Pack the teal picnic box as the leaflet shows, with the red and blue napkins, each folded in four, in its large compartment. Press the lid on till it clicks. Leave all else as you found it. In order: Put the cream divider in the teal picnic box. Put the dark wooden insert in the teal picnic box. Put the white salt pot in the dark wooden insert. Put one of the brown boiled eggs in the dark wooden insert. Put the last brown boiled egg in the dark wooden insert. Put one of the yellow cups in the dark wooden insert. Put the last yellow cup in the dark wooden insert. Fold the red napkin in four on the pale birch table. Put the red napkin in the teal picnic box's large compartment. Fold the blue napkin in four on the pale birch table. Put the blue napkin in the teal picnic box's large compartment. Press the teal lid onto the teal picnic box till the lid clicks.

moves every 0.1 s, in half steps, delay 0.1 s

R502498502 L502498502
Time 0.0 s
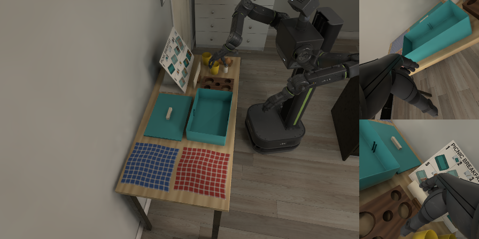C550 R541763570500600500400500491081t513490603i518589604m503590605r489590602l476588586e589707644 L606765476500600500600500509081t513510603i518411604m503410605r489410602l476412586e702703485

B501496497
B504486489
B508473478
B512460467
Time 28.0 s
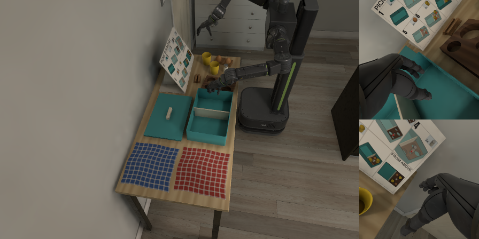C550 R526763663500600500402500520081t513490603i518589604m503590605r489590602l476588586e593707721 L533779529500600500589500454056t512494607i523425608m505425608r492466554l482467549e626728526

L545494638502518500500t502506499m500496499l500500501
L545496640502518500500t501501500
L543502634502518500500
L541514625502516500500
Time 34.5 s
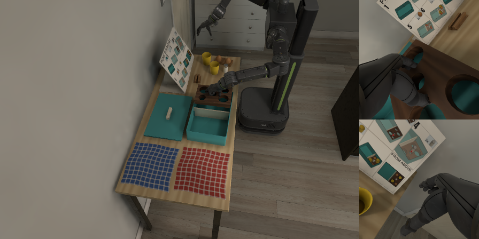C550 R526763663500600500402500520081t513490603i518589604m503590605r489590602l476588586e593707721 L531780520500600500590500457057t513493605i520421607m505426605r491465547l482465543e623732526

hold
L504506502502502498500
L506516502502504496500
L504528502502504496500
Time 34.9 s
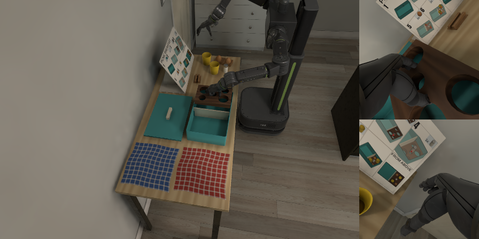C550 R526763663500600500402500520081t513490603i518589604m503590605r489590602l476588586e593707721 L531781520501600500590500457057t513493605i520421607m505426605r491465547l482465543e623732526

L504536502
L504540502
L504538504
L504526504
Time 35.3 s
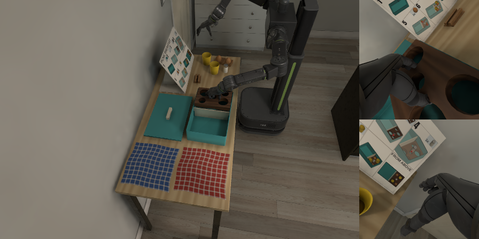C550 R526763663500600500402500520081t513490603i518589604m503590605r489590602l476588586e593707721 L531787520502600501589499455057t513493605i520421607m505426605r491465547l482465543e621734526

L504512504
L504502502
hold
hold
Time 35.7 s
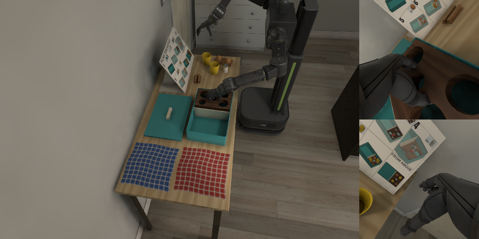C550 R526763663500600500402500520081t513490603i518589604m503590605r489590602l476588586e593707721 L531790520502600501589498455057t513493605i520421607m505426605r491465547l482465543e621735526

L502504502
L502514500502500500500
L502524500
L502532500
L504544502
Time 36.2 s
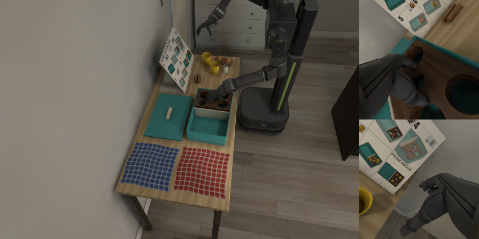C550 R526763663500600500402500520081t513490603i518589604m503590605r489590602l476588586e593707721 L531792520502600502589499455057t513493605i520421607m505426605r491465547l482465543e620736527

L504552502
L504554502
L502546502
L502530502
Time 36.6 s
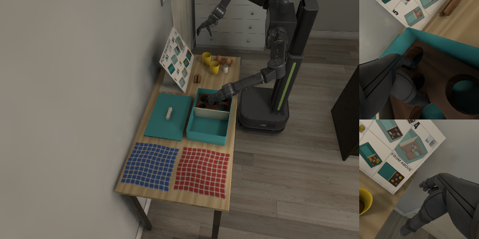C550 R526763663500600500402500520081t513490603i518589604m503590605r489590602l476588586e593707721 L531801520503600502589499455057t513493605i520421607m505426605r491465547l482465543e619739527

hold
hold
hold
Lt503468493r500499500
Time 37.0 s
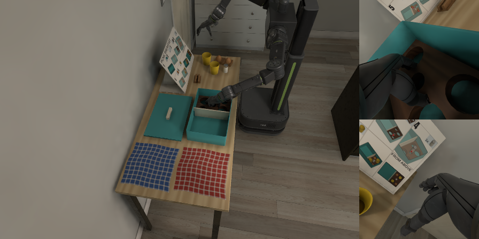C550 R526763663500600500402500520081t513490603i518589604m503590605r489590602l476588586e593707721 L531805520502600502589499455057t512493605i520421607m505426605r491465547l482465543e618740527

hold
L504500502t501483498i500504501m500510499
L504498502t499500500i500501500m500501500r500501500
Lt500501500i500499500m500499500
L504496502t500501500i500499500m500499500
L502494502t500501500i500498500m500498500
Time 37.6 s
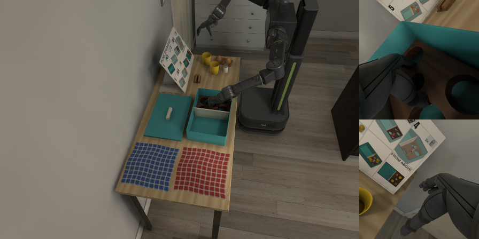C550 R526763663500600500402500520081t513490603i518589604m503590605r489590602l476588586e593707721 L531805520502600502589499455060t512495605i520419606m505425605r491465547l482465543e618740527

Lt500502500i500498500m500497500
L502494502t500510499i500497499m500492500r500500502l500500501
Lt501514499i500496499m500489500r500501503l501502503
Lt501511499i500494498m500492500r500499504l500502504
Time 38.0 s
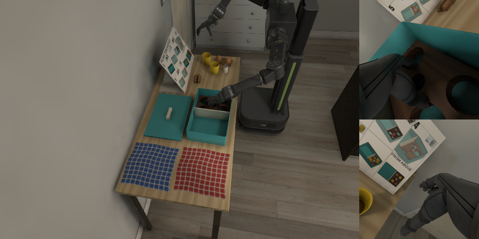C550 R526763663500600500402500520081t513490603i518589604m503590605r489590602l476588586e593707721 L531804520502600502589499455068t512499605i520415606m505420605r491465548l482465543e618740527

Lt500505500i500494498r500501505l500501502
Li500497499l500500501
Lt500499500r500501503l501500501
L502494502i500501500
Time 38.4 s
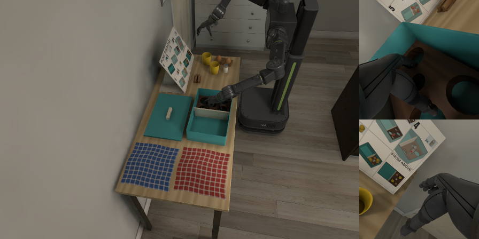C550 R526763663500600500402500520081t513490603i518589604m503590605r489590602l476588586e593707721 L531804520502600502589499455081t513509604i520410604m505413606r492466553l482467547e618740527

L504474502l500500501
L504448502r500500501l500500501
L504414502l500500501
L504388504500502500500t500494501i500506502m500502500l500500502
